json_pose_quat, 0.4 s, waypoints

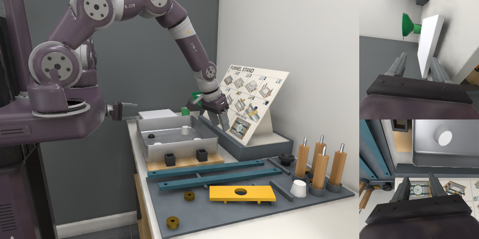R 566 -46 127, 36 11 -93, -27 96 1, 49. L 288 483 64, 99 9 -12, -12 2 -99, 62. Base. Camera 192 -804 406, 26 92 -30, 96 -27 -1
{"right": {"position": [0.566, -0.046, 0.127], "rotation": [0.190, -0.134, 0.972, 0.029], "gripper": 0.049}, "left": {"position": [0.288, 0.483, 0.064], "rotation": [0.497, -0.543, 0.514, -0.440], "gripper": 0.062}, "base": [0.000, 0.000, 0.000]}

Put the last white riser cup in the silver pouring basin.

{"right": {"position": [0.599, -0.154, 0.127], "rotation": [0.203, -0.030, 0.979, 0.008]}, "left": {"position": [0.287, 0.484, 0.045], "rotation": [0.498, -0.544, 0.495, -0.459]}}
